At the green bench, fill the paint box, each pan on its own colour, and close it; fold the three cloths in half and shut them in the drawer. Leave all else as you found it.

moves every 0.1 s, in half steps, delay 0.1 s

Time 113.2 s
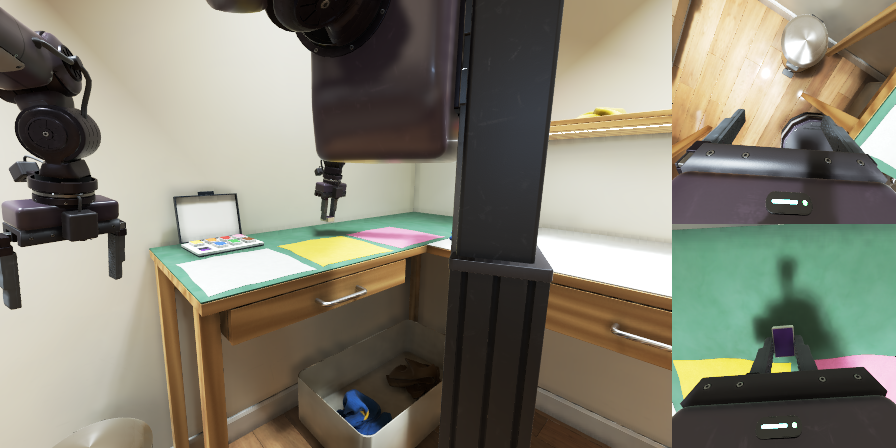C510 R487543526488599513573500569029e563453500 L402542355484598507543500590110e434466280

R421494433e427498518
R426500429e423504513
R424498430
R424498430
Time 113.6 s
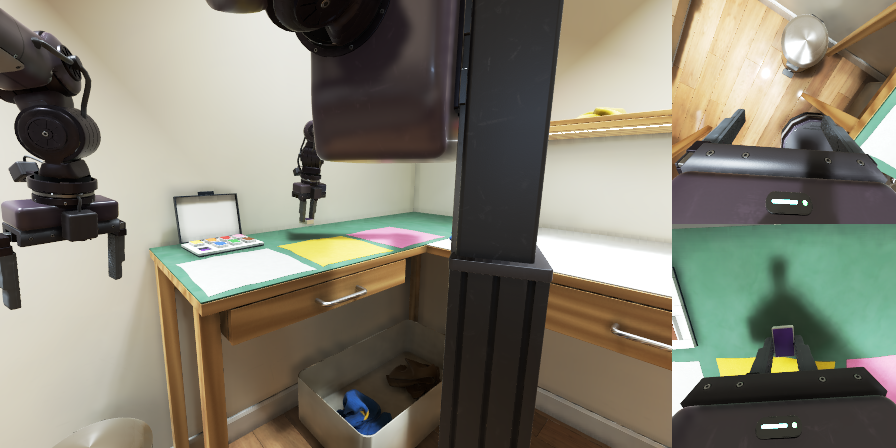C510 R469543511488599513572500569029e548453503 L402542355484598507543500590110e434466280

R422498432
R424498433
R424496433
R422496432e404502479
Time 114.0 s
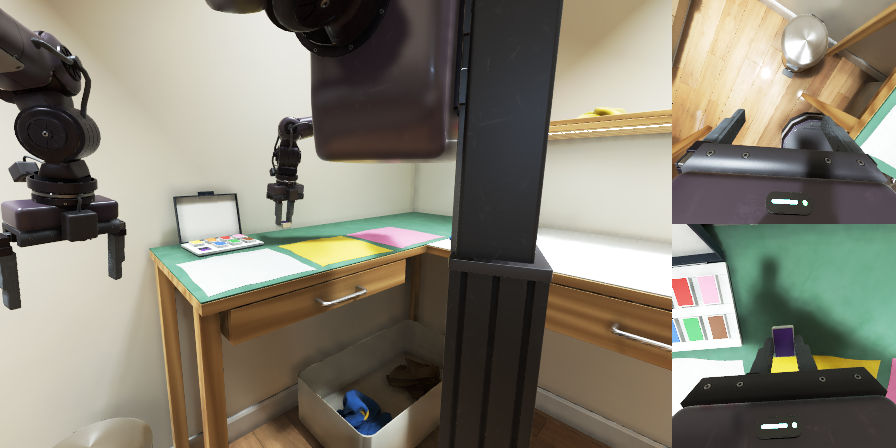C510 R452543496489599512572500569029e529455503 L402542355484598507543500590110e434466280

R424498430e404500472
R424498433e410504466
R424498433e410504459
R424498433
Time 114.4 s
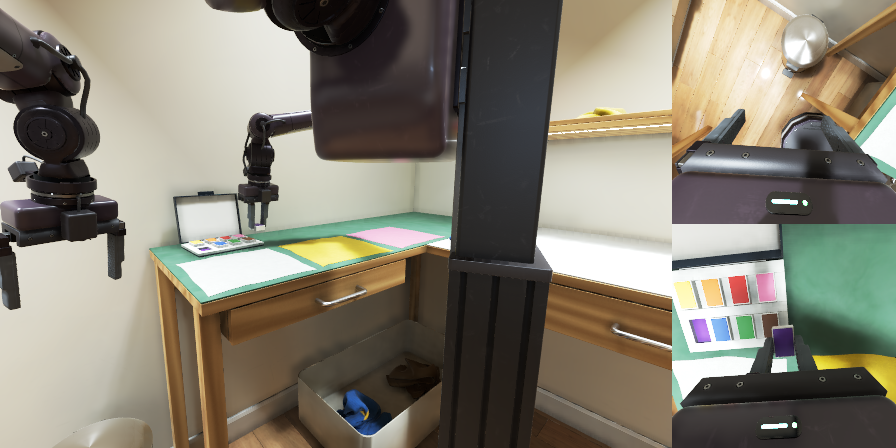C510 R434543481489599512572500569029e509456497 L402542355484598508543500590110e434466280

R426496434
R428500438
R436508445
R446516461501500503500
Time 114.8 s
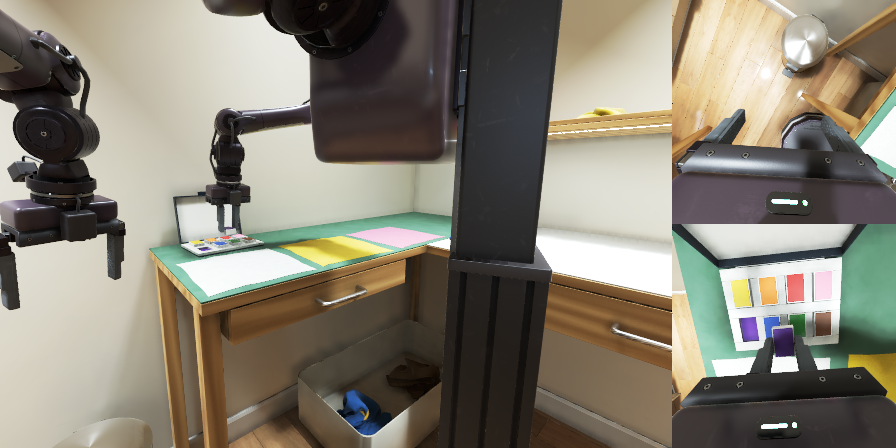C510 R417543467489599512572499569029e490457486 L402542354484598508543500590110e434466280

R457522475
R471524486
R481520493
R490508496
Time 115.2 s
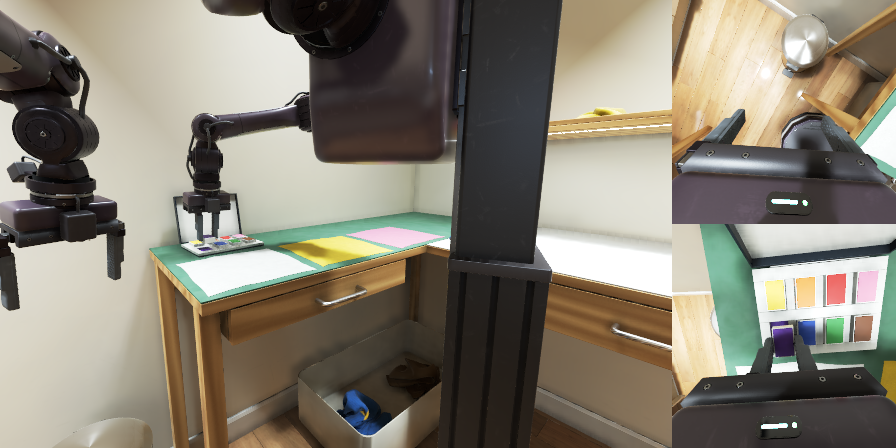C510 R406548460488598513572500569029e481460476 L402542354484598508543500590110e434466280

hold
hold
hold
hold
hold
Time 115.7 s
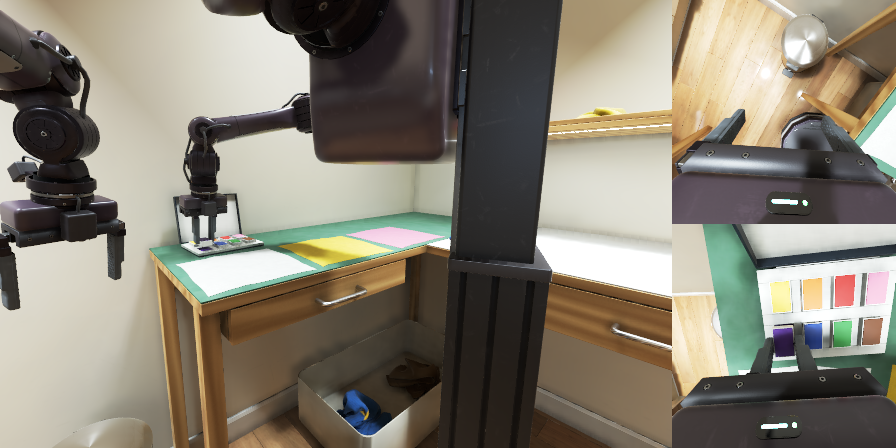C510 R405549459488598513572500569029e480461475 L402542354484598508543500590110e434466280

R503500502
R505500503
R505500503
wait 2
R503502499
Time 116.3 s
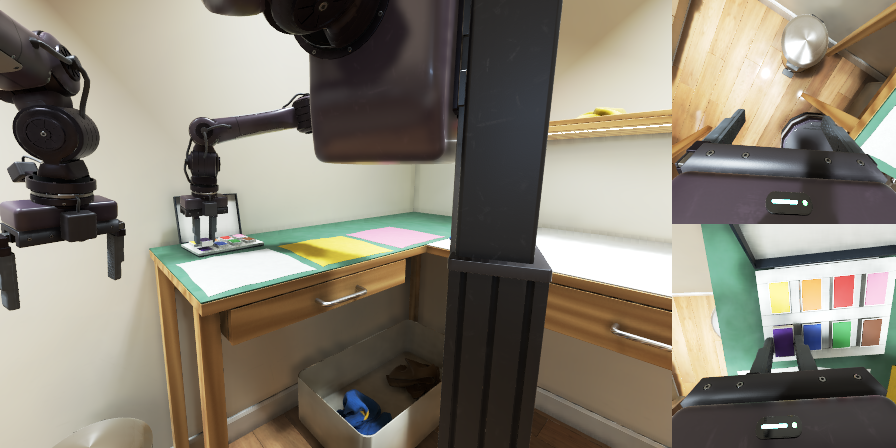C510 R405549460488598513572500569029e480461475 L402542354484598508543500590110e434466280

R503508499500502500500
R504510500
R504508500
R504506500
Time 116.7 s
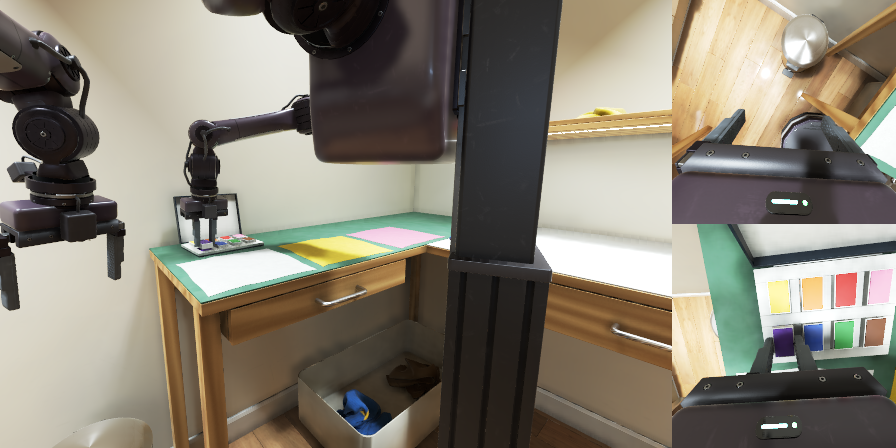C510 R405551460488598513573500568029e480462475 L402542354484598508543500590110e434466280

R503504499
R503504499
R503506502
R503506502
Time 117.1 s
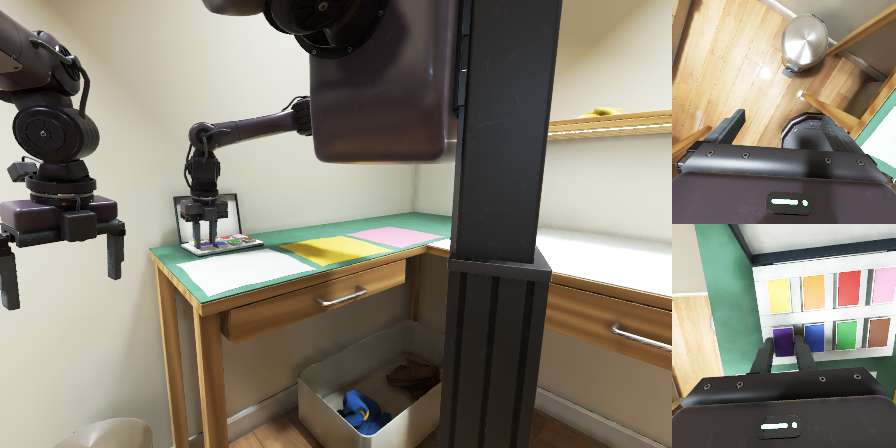C510 R405553460488598513573500568029e480463474 L402542354484598508543500590110e434466280

R503504502
hold
hold
R503500499500500500510
R503500499500500500506
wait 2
